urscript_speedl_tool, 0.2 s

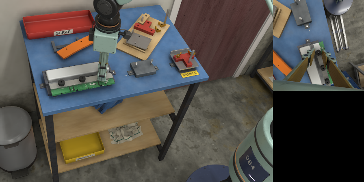R 4 919 845, 0 100 0, -4 0 -100, 34. Camera 1869, 12 76 63, 99 -15 0

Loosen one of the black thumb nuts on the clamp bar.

speedl(in_tool([0.000, 0.000, 0.000, 0.00, 0.00, 0.32]), a=5)
rq_move(228)
